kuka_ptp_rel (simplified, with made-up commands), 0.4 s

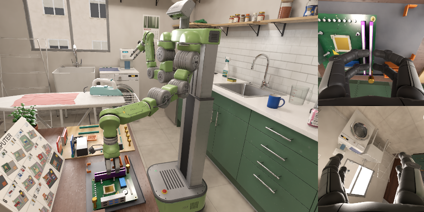R joints 72 -5 82 90 113 156 -7, 221 -632 1229, 24 -75 -62, 74 56 -39, 126, tips 18 -74 147, 18 74 147, -18 74 147, -18 -74 147. L joints 32 22 49 20 36 -111 97, 538 489 805, 0 1 -100, 7 -100 -1, 6, tips 18 11 131, 18 -11 130, -18 -10 130, -18 11 131. Torso joints 677. Base. Camera 556 1222 1381, -28 -90 -34, -96 28 4

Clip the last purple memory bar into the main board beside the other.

L: PTP_REL {A1 0.04, A2 -0.22, A3 0.80, A4 -0.09, A5 0.35, A6 -0.70, A7 0.31}
L: GRIP(10.4)
L: SET_index({index_x 0.0, index_y -1.4, index_z 0.2})
L: SET_middle({middle_x 0.0, middle_y -3.3, middle_z 0.4})
